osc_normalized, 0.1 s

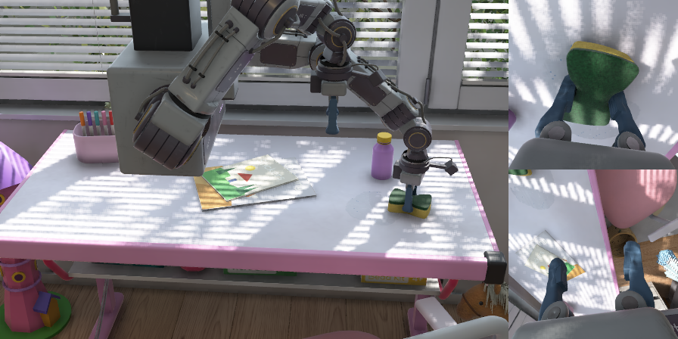R 310 32 313, 0 0 -100, 0 -100 0, 72. L 506 207 24, 0 0 -100, -30 -95 0, 37. Base. Camera 293 -1170 863, -10 87 -48, 99 11 -2

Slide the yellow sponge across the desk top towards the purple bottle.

[0.000, 0.000, 0.000, 0.000, 0.000, 0.000, -1.00, -0.030, -0.062, 0.001, 0.004, 0.003, 0.000, 0.03, 0.000, 0.000, 0.000]
